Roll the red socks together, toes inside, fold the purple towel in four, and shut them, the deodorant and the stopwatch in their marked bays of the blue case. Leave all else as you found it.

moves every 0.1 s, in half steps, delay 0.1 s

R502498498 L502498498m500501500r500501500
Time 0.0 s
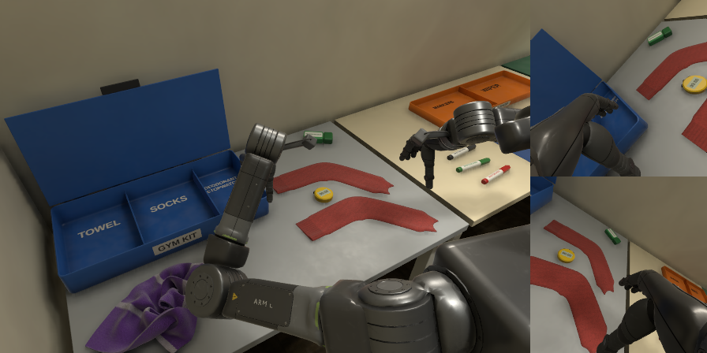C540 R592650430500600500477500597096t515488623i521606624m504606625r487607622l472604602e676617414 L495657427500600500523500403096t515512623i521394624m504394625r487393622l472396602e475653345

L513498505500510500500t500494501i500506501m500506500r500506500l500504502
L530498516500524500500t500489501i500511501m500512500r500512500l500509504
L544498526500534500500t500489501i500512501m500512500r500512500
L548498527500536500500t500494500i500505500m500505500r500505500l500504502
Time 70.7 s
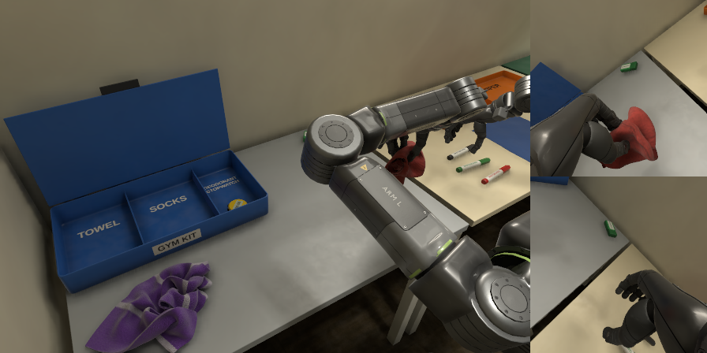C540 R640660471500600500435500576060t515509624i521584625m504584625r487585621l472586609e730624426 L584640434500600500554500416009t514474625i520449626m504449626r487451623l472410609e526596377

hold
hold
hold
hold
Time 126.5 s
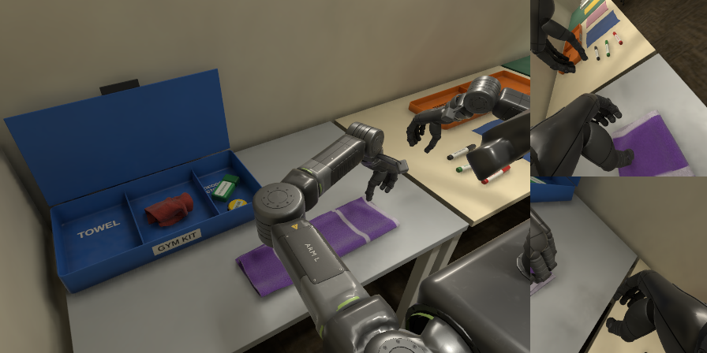C540 R609657467500600500438500579031t515524624i521569625m504570625r488570621l473572609e689623406 L575674435492600495419491442055t515488624i521418625m504418625r487418621l472415609e506626367

L508544500e517520503
hold
hold
hold
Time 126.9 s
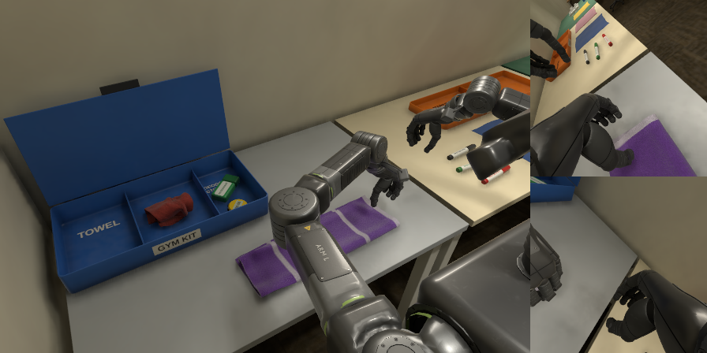C540 R609657467500600500438500579031t515524624i521569625m504570625r488570621l473572609e689623406 L579682437492600495416491447055t515488624i521418625m504418625r487418621l472415609e511630369

hold
L498514498
L498530498
L500540498
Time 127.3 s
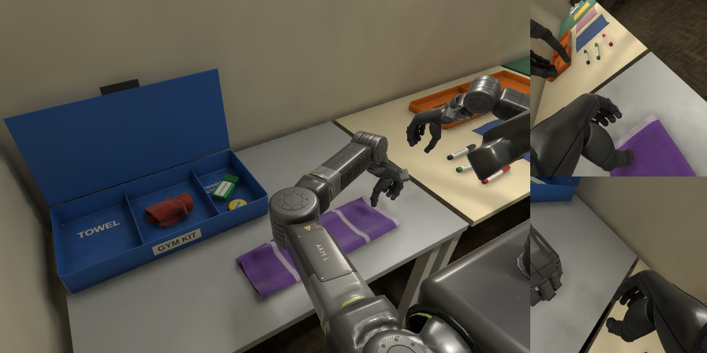C540 R609657467500600500438500579031t515524624i521569625m504570625r488570621l473572609e689623406 L579683437492600495416491447055t515488624i521418625m504418625r487418621l472415609e511631369

L500538498
L499538496
L499536496t500496500i500503500m500503500r500503500l500504500
L497522496t500494500i500505500m500505500r500505500l500506500
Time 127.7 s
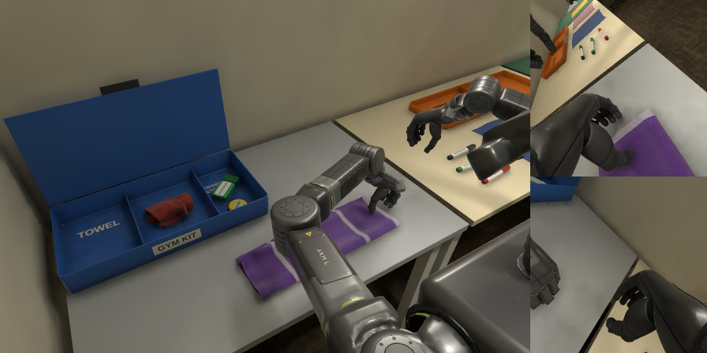C540 R609657467500600500438500579031t515524624i521569625m504570625r488570621l473572609e689623406 L579691437492600495416491447055t515488624i521418625m504418625r487418621l472415609e512636368

L495506495500500502500i500505500m500505500r500505500l500506500
L493504493t500495500i500505500m500505500r500505500l500506500
L493504493497500505500t500496500i500505500m500505500r500505500l500506500
L491504494t500496500m500505500r500505500l500506500
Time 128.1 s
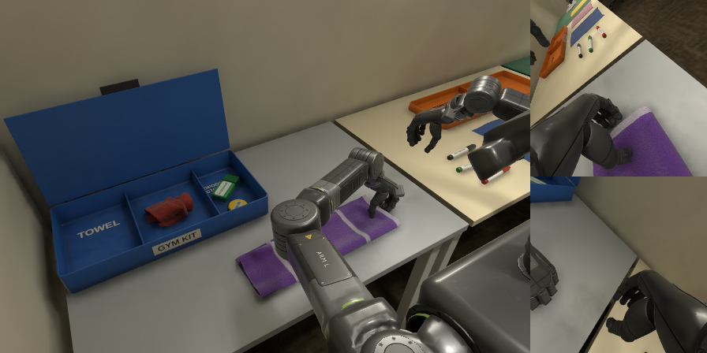C540 R609657467500600500438500579031t515524624i521569625m504570625r488570621l473572609e689623406 L579694436492600496416491447047t515484624i521421625m504424625r487423621l472423609e512637368

L490504492497500505500t500496500i500505500m500505500r500505500l500505500
L490506492497500505500t500496500m500505500r500505500l500505500
L490506492495500507500t500496500i500505500m500505500r500505500l500505500
L491506494495500507500t500496500m500505500r500505500l500505500
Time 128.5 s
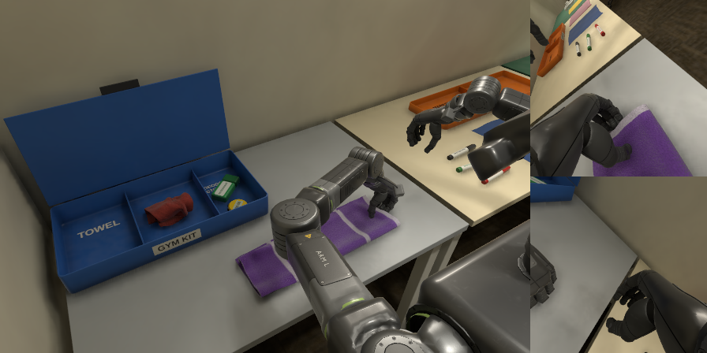C540 R609657467500600500438500579031t515524624i521569625m504570625r488570621l473572609e689623406 L578694436490599494416489447038t515480624i521424625m504430625r487430621l472430609e511636368

L491506494495500507500t500496500i500504500m500506500r500505500l500505500
L488506492495500507500t500496500i500504500m500506500r500505500l500505500
L488506492496500509500t500495500i500504500m500506499r500505500l500505500
L488506492494500511500t500495500i500504500m500506499r500505500l500505500
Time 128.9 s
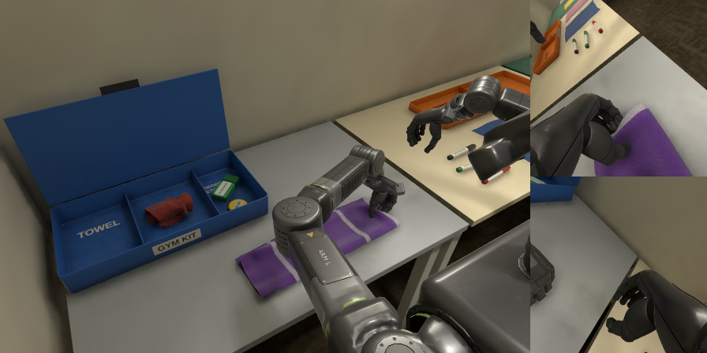C540 R609657467500600500438500579031t515524624i521569625m504570625r488570621l473572609e688623406 L577693435487599492416485447029t515476624i521427625m504436626r487436621l472436609e512636368

L490508492494500511500t500495500i500504500m500506500r500505500l500505500
L490508492493500514500t500495500r500505500l500505500
L491508494491500514500t500495500i500503501m500505500r500505500l500505500
L493506493492500512500t500495500i500502501m500506500r500505500l501505500
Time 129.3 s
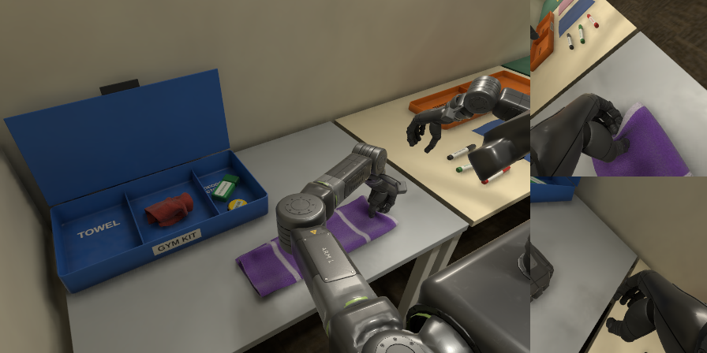C540 R609657467500600500438500579031t515524624i521569625m504570625r488570621l473572609e688623406 L575693434481598488418478448018t515470624i521432625m504443626r487442622l472443609e514634369

L493506493t500495500i500502501m500506500r500505500l501505500
L493506493499500504500t500494500i500503501m500506500r500505500l500505500
Lt500493500i500503501m500507499r500505500l500504500
L493506495t500492499i500504500r500504500
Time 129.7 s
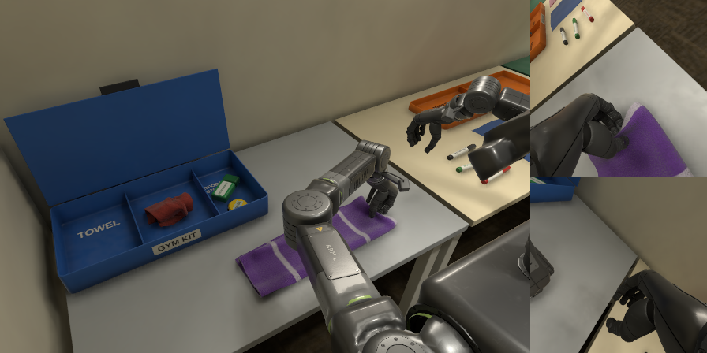C540 R609658467500600500438500579031t515524624i521569625m504570625r488570621l473572609e688623406 L575693434477596485419473449009t515467625i521438625m504447627r487449622l472449609e517633370

L493504495500500500500t500497499i500505500m500504498r500503500
L486484491506502491500i500505500e466494493
L477462486512504479500i500505500
L472442483517504472500i500507499
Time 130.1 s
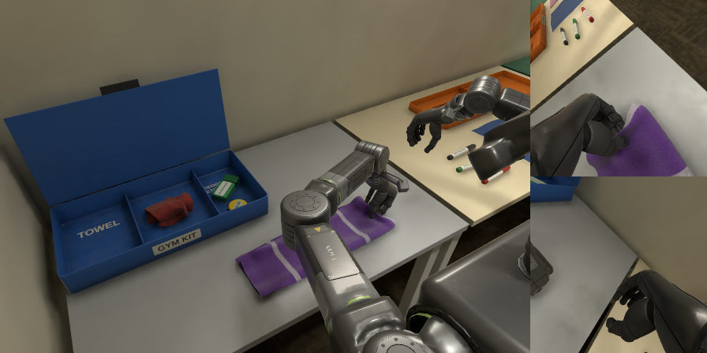C540 R609658467500600500438500579031t515524624i521569625m504570625r488570621l473572609e688623406 L574693434479597487418475449006t515467626i521442626m503449627r487453622l472451609e514633369

L476440482517504472500i500507499
L478440482517504472500i500507499
L480446484515504473500i500507499
L486464491511502482500i500507498
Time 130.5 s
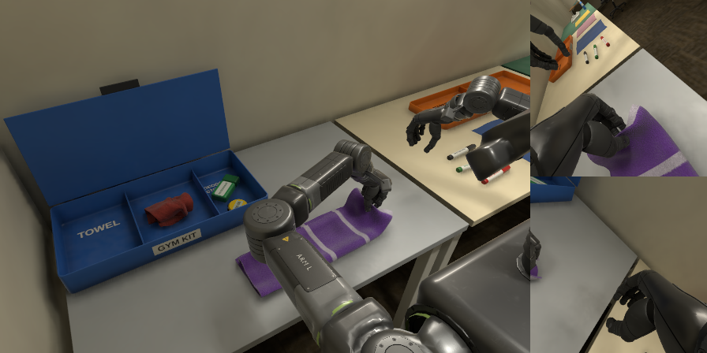C540 R609657467500600500438500579031t515524624i521569625m504570625r488570621l473572609e689623406 L570682431498600499414498450005t516467626i521446626m503449627r487453622l472451609e498633363

L493484495t500490497i500505498m501505498
Lt500485496i499506497m501506497
Lt500482495i499507497m501507497
Li499508497
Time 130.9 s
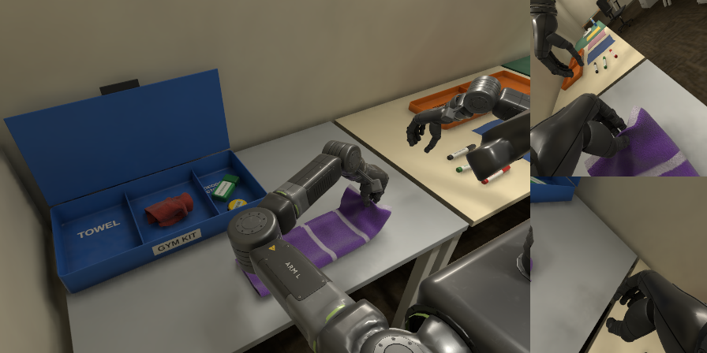C540 R609657467500600500438500579031t515524624i521569625m504570625r488570621l473572609e689623406 L568677430506600504413507451004t516467625i521447626m503449627r487453622l472451609e493635360

hold
hold
hold
hold
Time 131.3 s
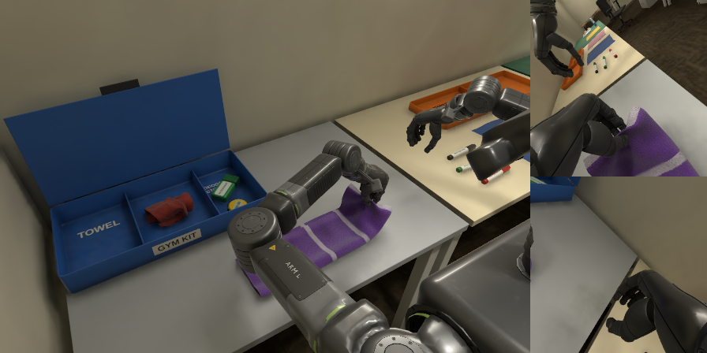C540 R609657467500600500438500579031t515524624i521569625m504570625r488570621l473572609e689623406 L568677430506600504413507451003t516466625i521447626m503449627r487453622l472451609e493635360

hold
hold
L472476481503500495500
L444452464504500491500e439488459
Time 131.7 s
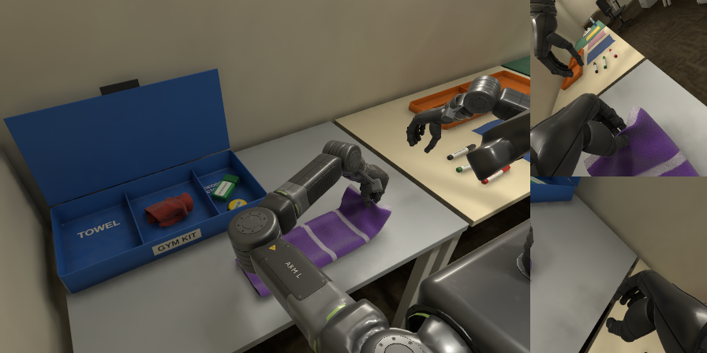C540 R609657467500600500438500579031t515524624i521569625m504570625r488570621l473572609e689623406 L568677430506600504413507451003t516466625i521447626m503449627r487453622l472451609e493635360

L422442455506500489500e423488442
L421448453507500486500e428496437
L421462451507500486500
L418476449505500487500
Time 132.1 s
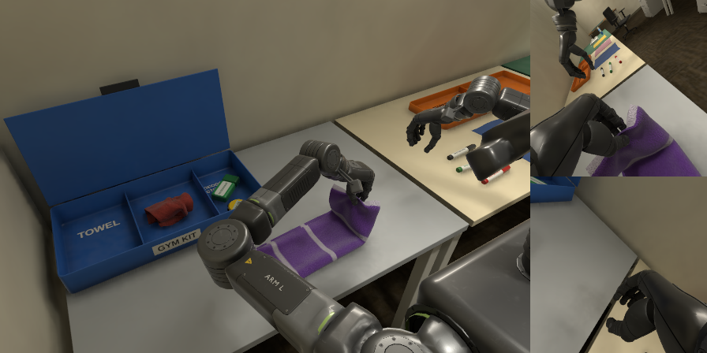C540 R609657467500600500438500578031t515524624i521569625m504570625r488570621l473572609e689623406 L555668423513599508414516451003t516466625i521447626m503449627r487453622l472451609e479633349

L416490448505500487500
L414498448505500487500
L414502446508502488500e456522411
L414502448508502488500e462518412
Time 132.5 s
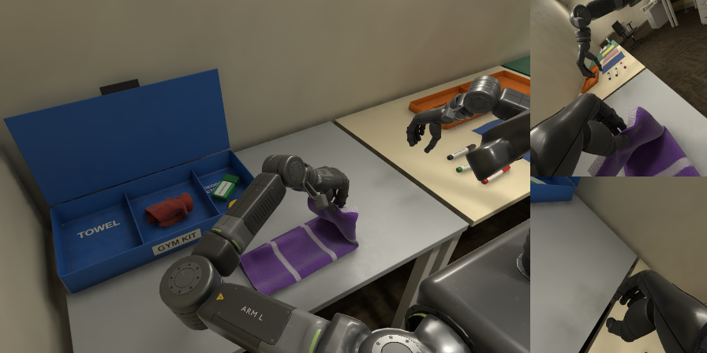C540 R609657467500600500438500579031t515524624i521569625m504570625r488570621l473572609e689623406 L539665412523597513416526452003t516465625i521446626m503448628r487453622l472451609e467638331

L416506448507500486500e468520413
L418514449505500487500e477522417
L421522453505500487500e484522422
L426528456507500486500
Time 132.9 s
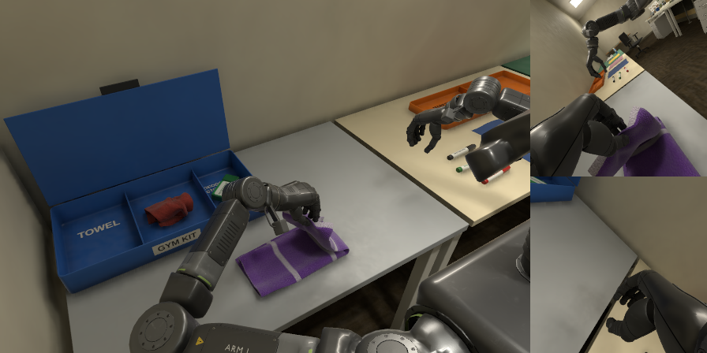C540 R609658467500600500438500579031t515524624i521569625m504570625r488570621l473572609e689623406 L522666402531593518419536454003t516465625i521446626m503448628r487453622l472451609e460642313

L430538457507500486500
L432540458508500488500
L435544460506500489500
L440544463506502489500
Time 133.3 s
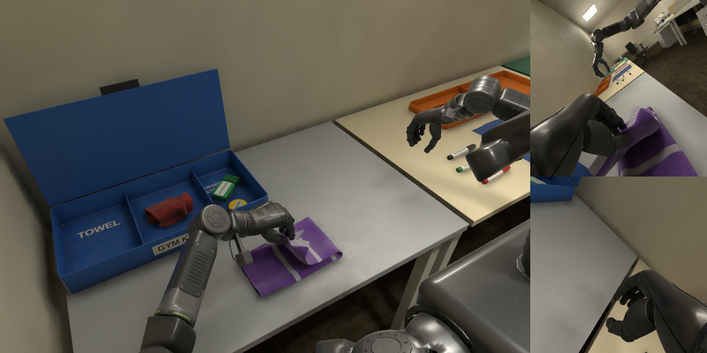C540 R609657467500600500438500579031t515524624i521569625m504570625r488570621l473572609e689623406 L507673394540589523423546456003t516465625i521446626m503448628r487453622l472451609e459647298

L449546467506502489500
L458544472506500491500e504512477
L467544478504500491500
L472540481503500493500
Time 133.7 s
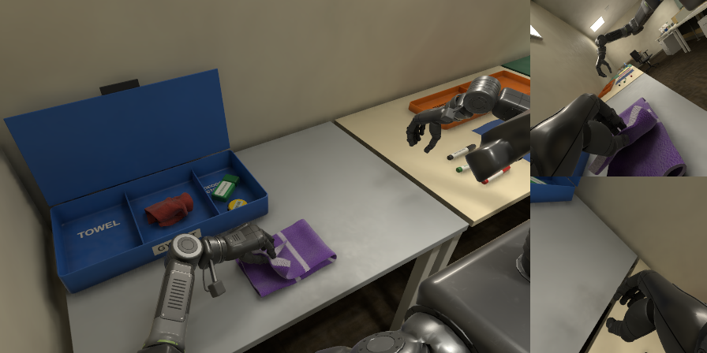C540 R609657467500600500438500579031t515524624i521569625m504570625r488570621l473572609e689623406 L497683387547584527427554459003t516465625i521446626m503448628r487453622l472451609e460651291

L484524489t500490497i499504498m501503497r500495500l499495501
L495508495t499501498i500492500m501492498r500488501l499488501
L502500498500500500500t499508499i500487500m501486498r500485500l499481501
Lt499510500i500488499m500487498r500483501l500487500
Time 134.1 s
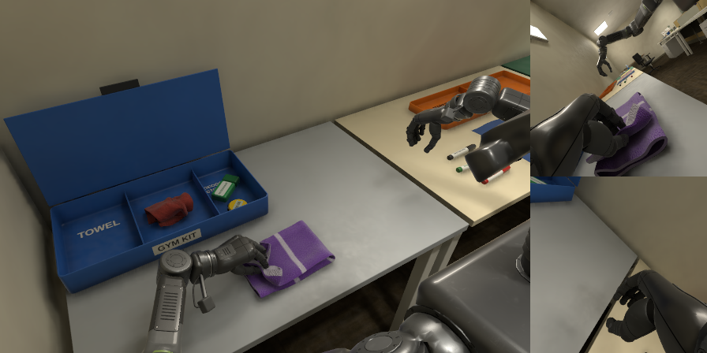C540 R609657467500600500438500579031t515524624i521569625m504570625r488570621l473572609e689623406 L493688385550582528429557459005t516464625i521443626m504445627r487448622l472446610e461653289

Lt499509500m500491499r500490499l501494499
Lt500503500i500498499m500497500l501496499
hold
hold
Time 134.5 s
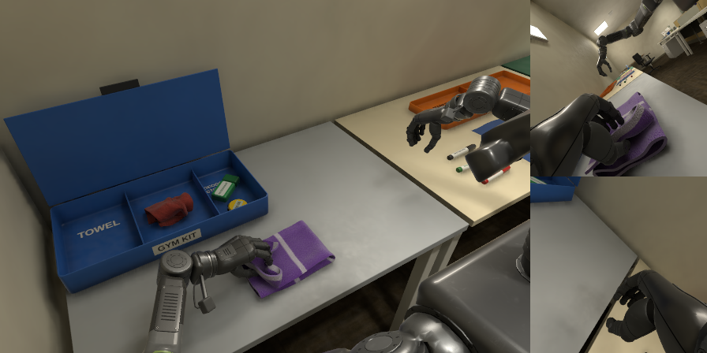C540 R609657467500600500438500579031t515524624i521569625m504570625r488570621l473572609e689623406 L493688385550582528429557459027t515474624i521432625m504432625r487433621l472433610e461653289

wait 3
L497496496t500502500i500498500m500498500r500498500l500498500
L481496487
L463492479t500503500i500497500m500497500r500497500l500497500
L458476476497500507500t500508500i500493500m500493500r500492500l500492500
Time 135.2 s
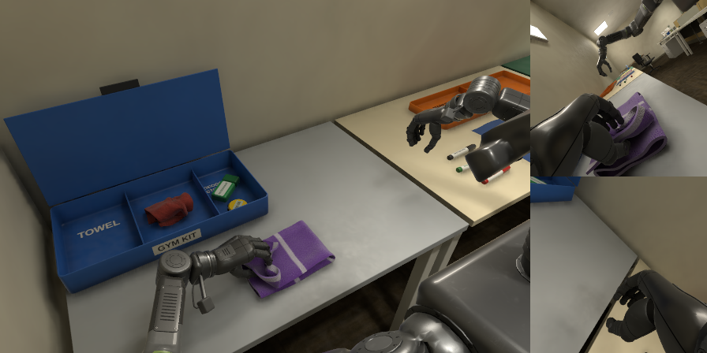C540 R609657467500600500438500579031t515524624i521569625m504570625r488570621l473572609e689623406 L492688384550582528429557459029t515475624i521431625m504431626r487431621l472429609e460652289

L469456480491500516500t500510500i500490500m500490500r500490500l500490500
L492436491487500525500
L516430499484500530500t500501500i500499500m500499500r500499500l501500500
L549436500484500530500t500504500i500497500m500497500r500496500l500497500e486454511
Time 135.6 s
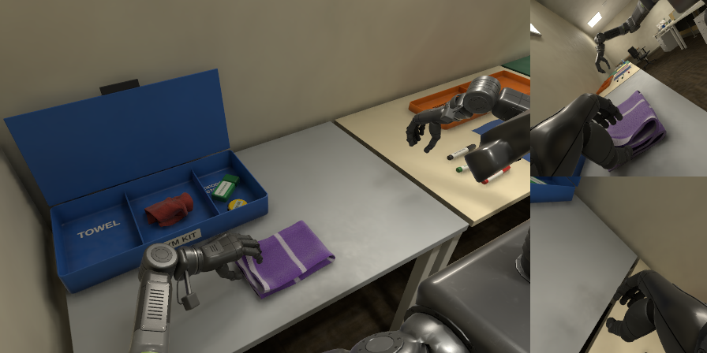C540 R608657467500600500438500579031t515524624i521569625m504570625r488570621l473572609e689623406 L485681380541588524424548456048t515484624i521422625m504421626r487422621l472419610e458646286

L577452499484500530500t500507500i500493500m500493500r500493500l500494500e489462518
L597468497483500528500m500493500e494474530
L606474497485500527500i500496500e497482544
L609478496485500526500l500499500e498486560
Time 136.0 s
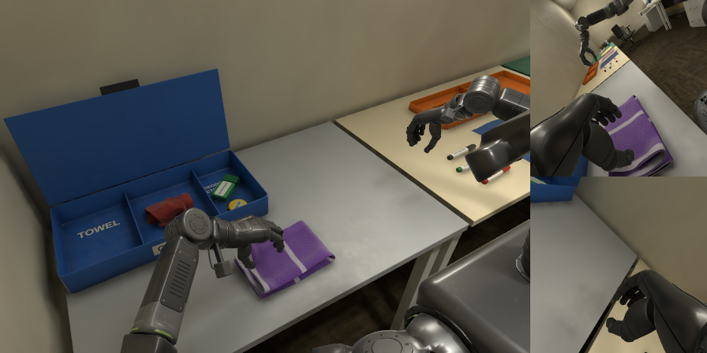C540 R609657467500600500438500579031t515524624i521569625m504570625r488570621l473572609e689623406 L498671380521597512416524452059t515490624i521416625m504416626r487415621l472414610e456638290

L611480496485500526500
L609480494485500526500
L603480496487498525500
L564486495491498516500
